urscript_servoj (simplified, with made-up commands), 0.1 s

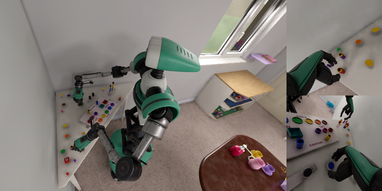R joints 40 29 -34 49 80 -78 -95, 502 -247 35, -1 -1 -100, 1 100 -1, 40, tips 15 19 124, 24 74 125, 6 74 125, -10 40 66, -21 39 60. L joints 50 48 -88 109 13 -73 97, 437 173 66, 2 1 -100, -94 -33 -2, 34, tips 15 -22 124, 24 -71 125, 7 -72 125, -10 -41 66, -21 -39 60. Torso joints 355. Base. Camera 292 571 1019, -28 -66 -70, -96 16 23
right: servoj([0.6975, 0.5007, -0.5913, 0.8516, 1.3976, -1.3546, -1.6539])
right: rq_move(148)
right: set_thumb([0.015, 0.019, 0.124])
right: set_index([0.024, 0.074, 0.125])
right: set_middle([0.006, 0.074, 0.125])
right: set_ring([-0.010, 0.040, 0.066])
right: set_little([-0.021, 0.039, 0.060])
left: servoj([0.8707, 0.8457, -1.5276, 1.8949, 0.2345, -1.2758, 1.6921])
left: rq_move(165)
left: set_thumb([0.015, -0.022, 0.124])
left: set_index([0.024, -0.071, 0.125])
left: set_middle([0.007, -0.072, 0.125])
left: set_ring([-0.010, -0.041, 0.066])
left: set_little([-0.021, -0.039, 0.060])
set_torso([0.355])
set_base([0.000, 0.000, 0.0000])

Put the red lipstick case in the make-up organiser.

right: servoj([0.6955, 0.5021, -0.5914, 0.8564, 1.3968, -1.3535, -1.6509])
right: rq_move(147)
left: servoj([0.8613, 0.8392, -1.5291, 1.8787, 0.2229, -1.2678, 1.7021])
left: rq_move(163)
left: set_thumb([0.015, -0.022, 0.125])
left: set_index([0.024, -0.072, 0.126])
